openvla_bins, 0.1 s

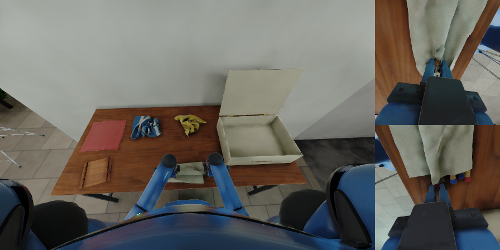R 141 311 816, 0 60 80, -4 -80 60, 13. L -91 312 805, 0 58 81, 5 81 -58, 19. Base. Camera 858, 0 -60 -80

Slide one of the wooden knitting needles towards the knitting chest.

128 128 128 128 128 128 23 128 128 128 128 128 128 53 128 128 128
